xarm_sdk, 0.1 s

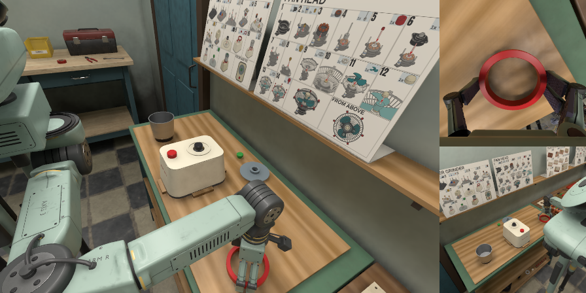R 581 -380 29, 0 0 -100, -64 -77 0, 110. Base. Camera 365 -591 615, 40 71 -58, 88 -47 3
arm.set_servo_cartesian([581.3, -380.5, 29.2, 179.9, 0.0, -39.8])
arm.set_gripper_position(781)
base.move(0.0, 0.0, 0.0)

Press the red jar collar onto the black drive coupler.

arm.set_servo_cartesian([584.8, -344.3, 58.7, 180.0, -0.1, -39.9])
arm.set_gripper_position(722)
base.move(0.0, -0.1, 0.0)
